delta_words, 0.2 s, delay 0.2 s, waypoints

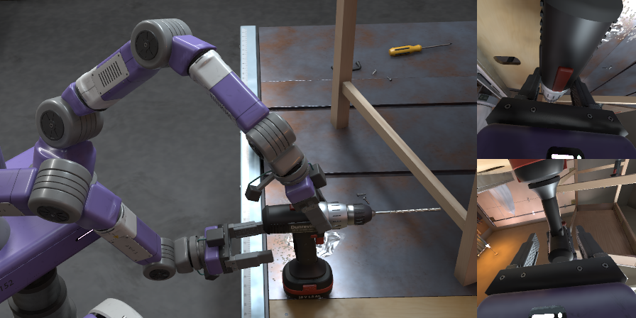R 17 1161 1112, 99 -16 4, -4 0 100, 72. L 128 1089 1114, 44 90 1, -4 1 100, 55. Camera 2155, -2 64 76, 100 3 0

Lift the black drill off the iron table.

R right 9 down 2 tipaway 0 L left 3 down 11 away 2 tipleft 1 close 10
